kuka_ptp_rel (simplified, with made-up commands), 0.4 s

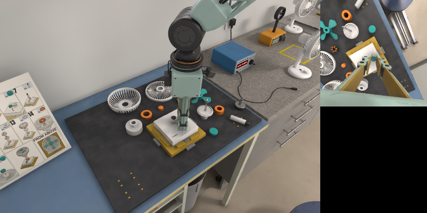R joints 54 37 99 0 44 -18, 492 -635 102, 0 1 -100, 60 80 1, 20. Torso joints 53. Camera 850 -235 689, -40 -60 -69, -82 57 -2

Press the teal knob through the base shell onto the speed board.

PTP_REL {A1 -0.06, A2 0.66, A3 0.29, A4 0.01, A5 -0.96, A6 0.04}
GRIP(11.1)
